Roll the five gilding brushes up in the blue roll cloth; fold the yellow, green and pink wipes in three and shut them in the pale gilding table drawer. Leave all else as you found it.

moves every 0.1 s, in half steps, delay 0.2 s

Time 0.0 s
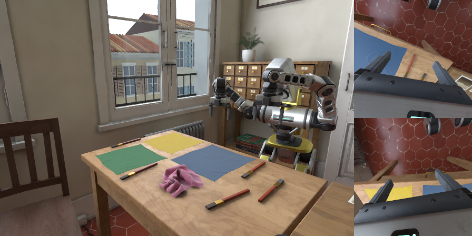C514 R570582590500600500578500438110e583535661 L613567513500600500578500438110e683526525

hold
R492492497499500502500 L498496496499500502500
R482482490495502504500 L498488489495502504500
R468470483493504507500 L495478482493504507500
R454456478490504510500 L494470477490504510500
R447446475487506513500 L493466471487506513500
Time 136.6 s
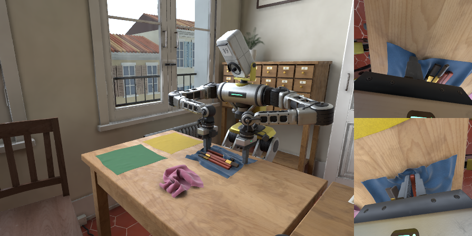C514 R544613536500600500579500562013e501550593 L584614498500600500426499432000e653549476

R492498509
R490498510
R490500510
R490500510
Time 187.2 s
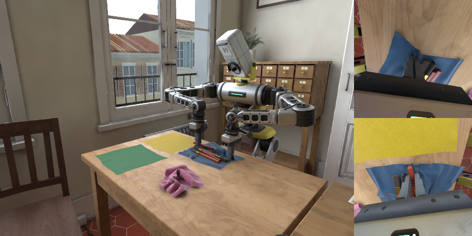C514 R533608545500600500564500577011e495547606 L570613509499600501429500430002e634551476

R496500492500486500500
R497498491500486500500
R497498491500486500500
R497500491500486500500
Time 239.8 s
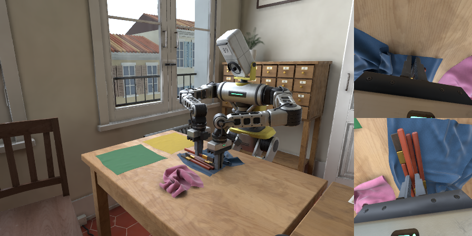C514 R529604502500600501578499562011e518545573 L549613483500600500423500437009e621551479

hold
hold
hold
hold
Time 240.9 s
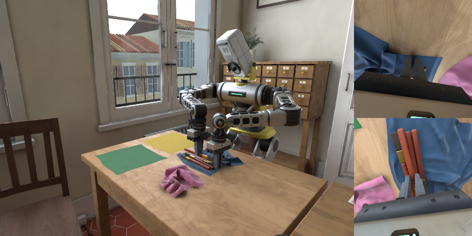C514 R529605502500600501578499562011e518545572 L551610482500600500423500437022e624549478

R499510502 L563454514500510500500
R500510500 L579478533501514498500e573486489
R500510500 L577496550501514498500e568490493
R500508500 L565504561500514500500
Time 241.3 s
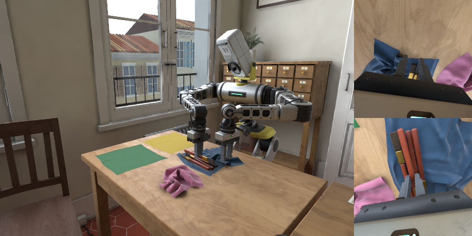C514 R529607502500600501578499562011e518547573 L563601483499600500419499441028e637545475

R500508500 L547508554501510498500
R500510500 L532506539501506498503
L515504520501504498500
hold
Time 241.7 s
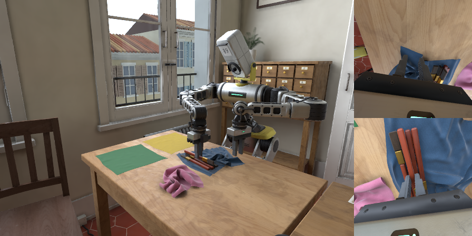C514 R529607502499600501578500562011e518547572 L575601495499600500414499449030e645545475

L500502500
hold
hold
hold
hold
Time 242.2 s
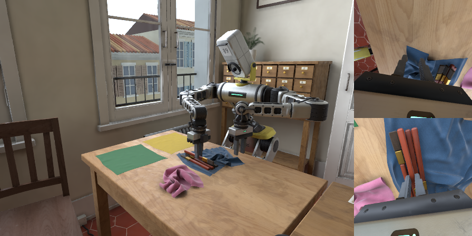C514 R529607502500600501578500562011e518547572 L577601496500600500414500450031e646545475

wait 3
R500512500
hold
L498502499
R502514501
hold
R500500500
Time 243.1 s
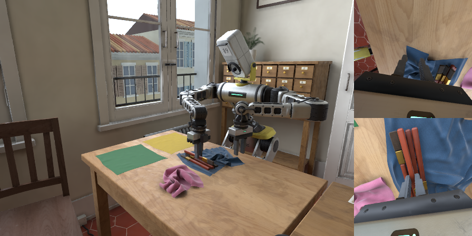C514 R529607502499600501578500562011e518547572 L576601496500600500414500450031e645545475

hold
R500502500
hold
hold
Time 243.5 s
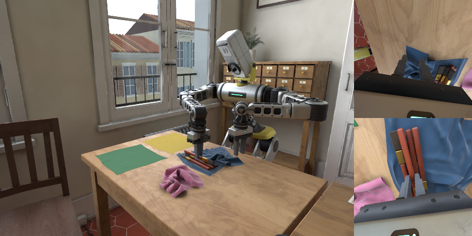C514 R529607502500600501578499562011e518547572 L576601496500600500414500450031e646545475

hold
R502504501498502499500
R503506499497504498510
R501506498498502499504
hold
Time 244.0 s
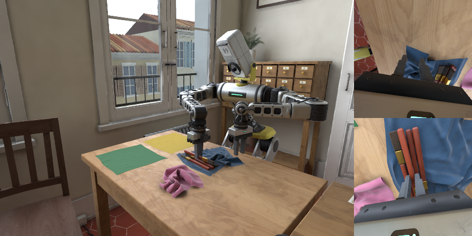C514 R529607502500600501579500562011e518547573 L576601496500600500414500450031e645545475

hold
R500500500498500499506
hold
hold
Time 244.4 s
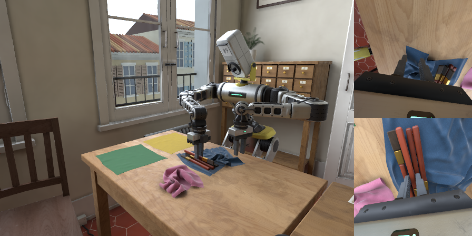C514 R529608502500600500579500561016e518548573 L576601496500600500414500450031e646545475

hold
hold
hold
hold
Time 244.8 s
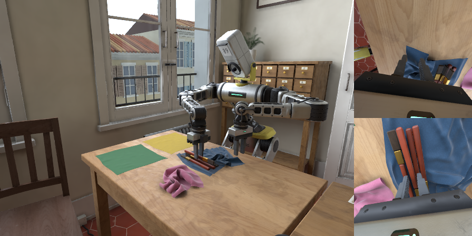C514 R529608502501600500579500561021e517548573 L576601496500600500414500450031e646545475

R500482500500500500503
R499464504500502500505
R505458518
R513460533500504500500
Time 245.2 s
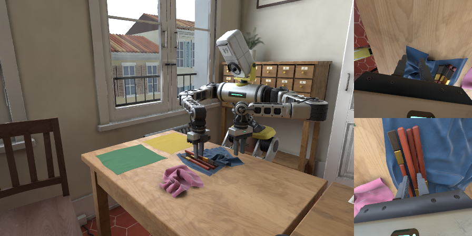C514 R529605502501600500579500561026e517546573 L576601496500600500414500450031e646545475

R523472555500508500500
R532486573500512500504
R535492583500514500500e458490551 Le500502500
R538494582502512501500
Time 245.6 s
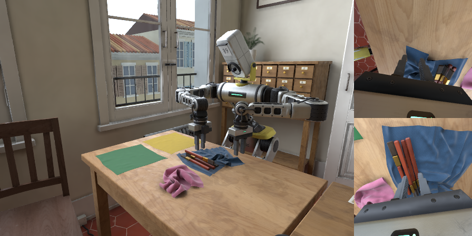C514 R533598511500600499582500557030e509544582 L576601496500600500414500450031e646545475

R548502574503508499500
R561508564501506498500
R568512556
R571514551
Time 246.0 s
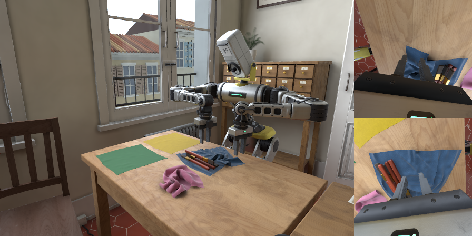C514 R543598528500600499586501551030e503543589 L576601496500600500414500450031e646546475

R569514545e509504487
R560512539e511498484
R546510529e509502487
R530506520
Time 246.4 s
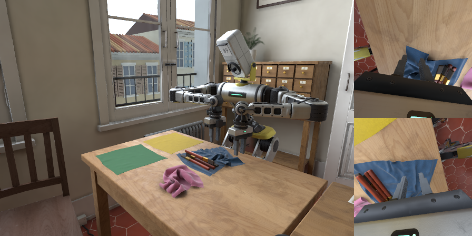C514 R558600539500600499587501550030e504544587 L576601496500600500414500450031e646545475

R515502510
hold
hold
R503512502501512498500 L500516500500498500500
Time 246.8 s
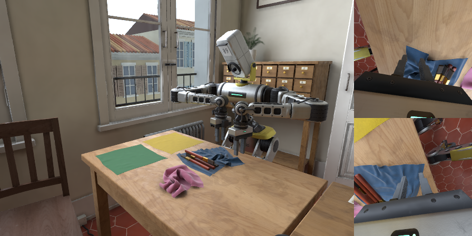C514 R563601543500600499587501550030e505544586 L576601496500600500414500450031e646546475

R508522506500524500500 L500532500500496500500
R508526506500528500500 L500538500500496500500
R509526504500526500500 L500538500500496500500
R508540503500520500500 L500536500
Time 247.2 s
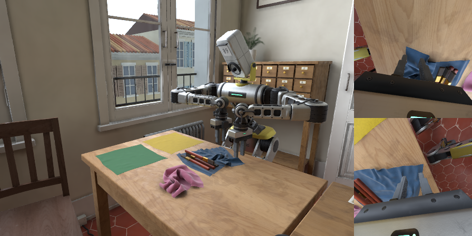C514 R564605544500600499592500540030e505547586 L576606496500600500415500448031e645548475

R505550503500514500500 L500534500
R502532501 L500520500
R500510500500502500500
L500500500500500500497
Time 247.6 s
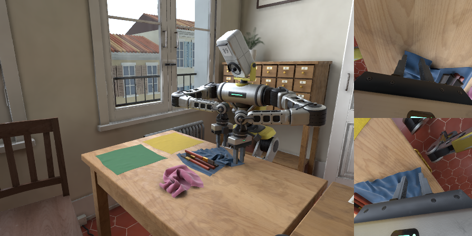C514 R565613545500600500596500526030e506552585 L576614496500600500415500447031e645551476

L500500500500500500509
hold
hold
hold
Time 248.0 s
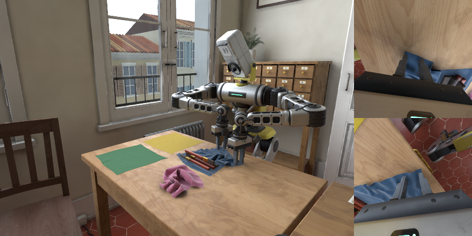C514 R565614544500600500597500526030e506552585 L576614496500600500415500447028e645551476

hold
hold
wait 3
R500504500 L500502500
R500506500 L500504500
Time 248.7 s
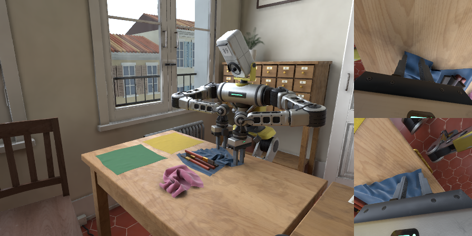C514 R565614544500600500597500526030e506552585 L576614496500600500415500447030e645551476

R502508501
R500508500500500500495 L500504500500500500494
R497508501 L498506499
R494508498500500500492 L495506497500500500495
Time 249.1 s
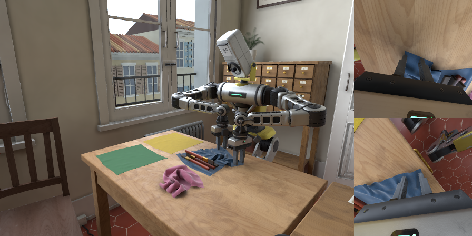C514 R565614544500600499597500526027e506552585 L576614496500600500415500447025e645551476

R491508499 L493504495
R491506499500500500496 L493504495500500500495
R491506499 L493506495
R491506499500500500495 L495506497500500500495
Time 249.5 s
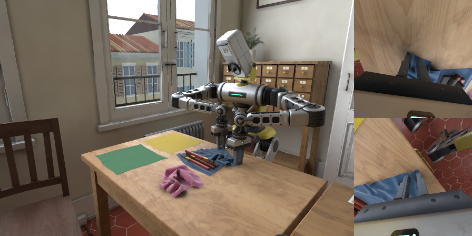C514 R564614544500600499596500526015e506552586 L575614495500600500415500447015e644551476

R491506499 L495504497
R492506497502500501497 L493504495500500500497
R492508497 L493506495
R491506499 L495506497500500500495
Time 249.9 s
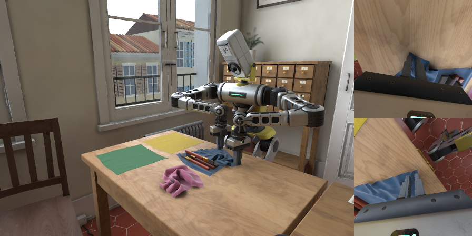C514 R563614544500600500596500526008e505552587 L574614495500600500415500447005e643551476

hold
R496508499
hold
hold
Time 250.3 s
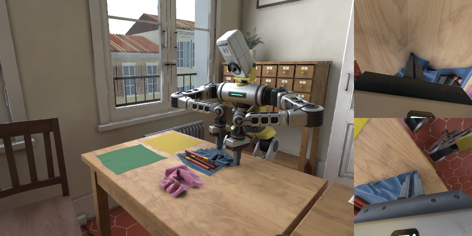C514 R562614544500600500596500527008e505552587 L574614494500600500415500447002e643551476

L498506499
hold
hold
R498506499
hold
hold
hold
R497508501
hold
hold
hold
R498506499
hold
hold
R498508499
hold
hold
L500508500
R497506501
hold
R498508499 L498506499
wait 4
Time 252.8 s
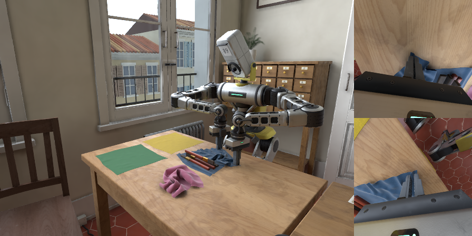C514 R562614544500600500596500527008e505552587 L573614494500600500415500447002e643551476

R498510499
L500508500
hold
hold
L500506500
R498508499
hold
hold
hold
R498510499 L500508500
hold
hold
L500506500
R498508499
hold
L500508500
R498510499
L500506500
hold
hold
R498508499 L500508500
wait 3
R498500499
hold
hold
R500502500
hold
R500502500500500500504
R500506500
R500508500501500498495
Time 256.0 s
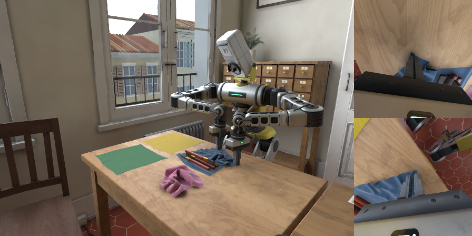C514 R562614544500600500596500526008e505552587 L573614494500600500415500447002e643551476

R498508499501500498494
hold
hold
hold
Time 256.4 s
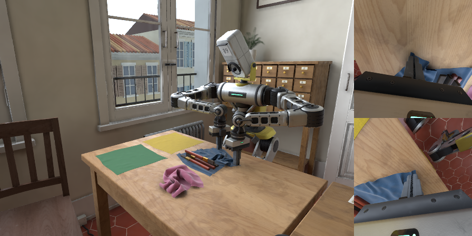C514 R562614544500600500596500527002e505552587 L573614494500600500415500447002e643551476

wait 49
R498504503500498500500 L502502501
R497498505500496500500 L505496503501498498500
R497492508500494500500 L508490506
R496488509500490500500 L512486508
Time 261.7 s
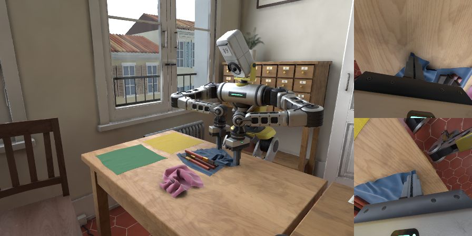C514 R562614544500600500596500528002e505552588 L574614495500600500415500447002e643551476

R494490513500488500500 L517488514502498501500
R493496514500488500500 L520492516
R491498516500488500500 L522498518501496498500
R491500516500488500500 L524500519
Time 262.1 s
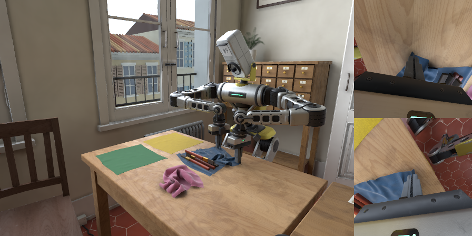C514 R561612546501600500594500535002e503551590 L577611497500600501416500446002e646550476

R491502516500488500500 L525502520500498500500
R493502517500488500500 L525502520500496500500
R492500519500488500500 L522500520
R492500519500486500500 L522500518500498500500
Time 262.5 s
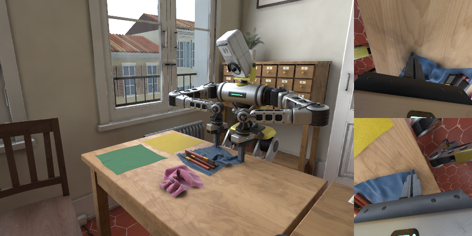C514 R559612550501600500590500543002e501550593 L582611501500600501417500444002e650550476

R491500516500488500500 L524500519500498500500
R491500516502488501500 L525502520501496498500
R490502518502488501500 L524504519
R493504517500488500500 L520504516500498500500
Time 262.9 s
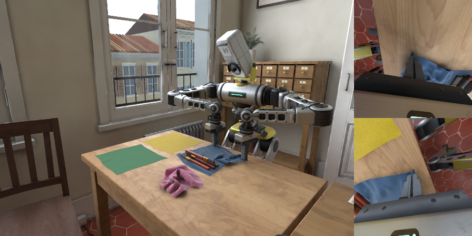C514 R557612554501600500586500552002e499550597 L587611505500600501419500442002e653551476

R494506515500490500500 L517508514
R497510512500494500500 L514512512
R499510509 L507512507
R500510507 L504510505
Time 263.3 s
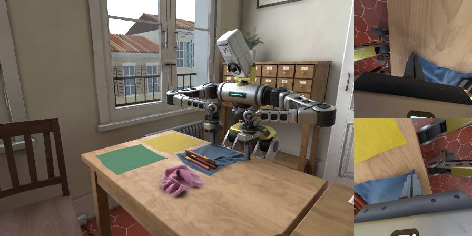C514 R555613557500600500581500559002e498550600 L591612509500600501419501441002e656551477

hold
L502502501
hold
hold
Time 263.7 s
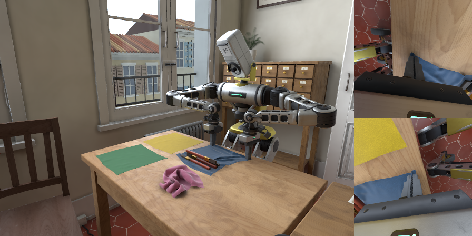C514 R556614558500600500581500559003e497551600 L592614510500600501419500441002e656552477

R500504500500500500519 L500502500500498500520
hold
L500502500500500500500
hold
hold
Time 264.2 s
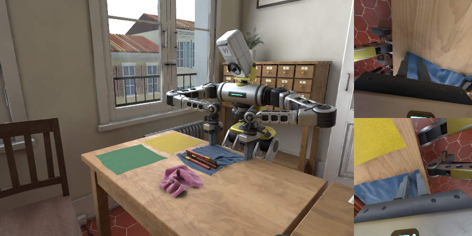C514 R556614558500600499581500559021e497551600 L592614510500600501420500440022e656552477

hold
R498486499 L500490500
R497466498500500500511 L500478500
R492456483 L495466497
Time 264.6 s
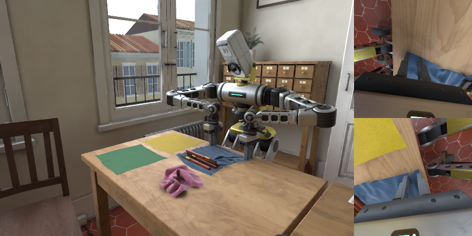C514 R556613558500600500581500559022e497550600 L592613510500600501420500440022e656552477

R484458463500500500526 L488460492500500500494
R474468439502498501500 L475468483e485480494
R465476420500498500514 L463478477500500500494
R462482413500498500500e514484469 L453486473500498500500
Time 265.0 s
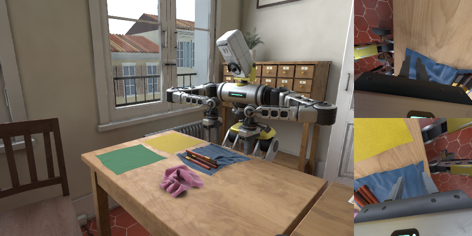C514 R552604550500600500580500560048e498545598 L590606508500600500420500440016e654548476

R461482415500498500515e518486464 L449488468
R462482413500498500500e522492461 L448490467
R461486412500498500508e526494459 L448492467500500500491
R458492416499498502500e529498457 L448496469500498500500
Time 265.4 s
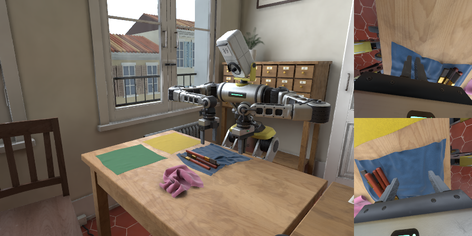C514 R544600531501600501579499561077e502543590 L579603501500600501420501440009e646547475

R457498417497498501505e531500458 L450500470
R459504426e531504458 L454504475
R462506435e532502464 L459506479
R472506452 L470508484
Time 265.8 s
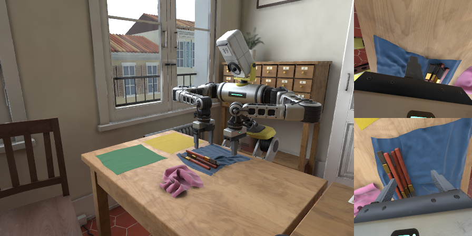C514 R535599513501600501579499562090e509542581 L568602495501600501421501439000e637547475

R482504466 L479508488
R491502482 L489504495
R496502495499500502503
hold
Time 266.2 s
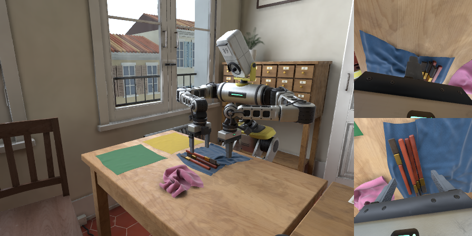C514 R531600505501600500579499562090e514543576 L563604492500600501421501439000e633548476

hold
hold
hold
R501526498500500500491
R502554497500498500500
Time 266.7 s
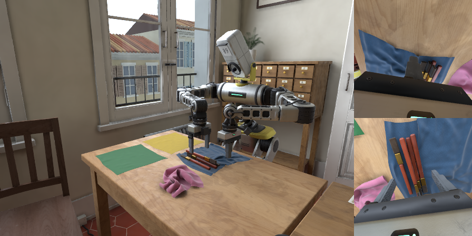C514 R530600505500600500579500562093e514543576 L563604492500600501421501439000e633548476

R502564497
R501558498
R500536500
hold
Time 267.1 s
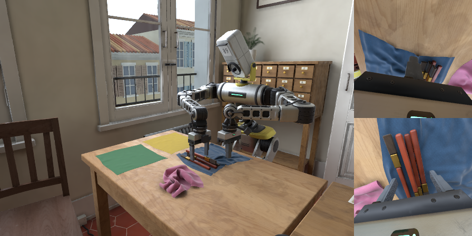C514 R531612505500600500578500563084e515550575 L563604492500600501421501439000e633548476

hold
hold
R500500500500500500496
hold
R500500500500500500496
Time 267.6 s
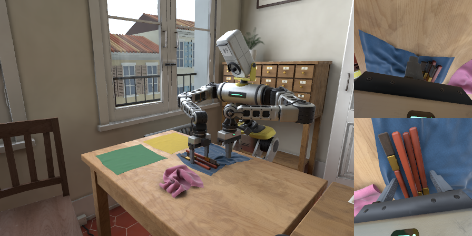C514 R531614505500600500578500563084e516551575 L563604492500600501421501439000e633548476

hold
R500500500500500500496
hold
R500500500500500500496
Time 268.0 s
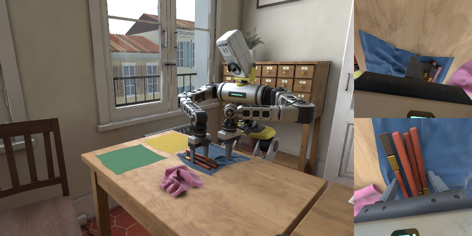C514 R531614505500600500578500563072e516551575 L563604492500600501421501439000e633548476

hold
R500500500500500500496
hold
R500500500500500500496
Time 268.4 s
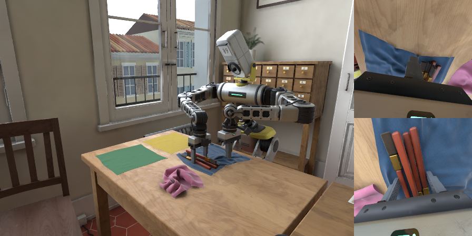C514 R531614505500600500578500563064e516551575 L563604492500600501421501439000e633548476

hold
R500500500500500500496
hold
R500500500500500500496
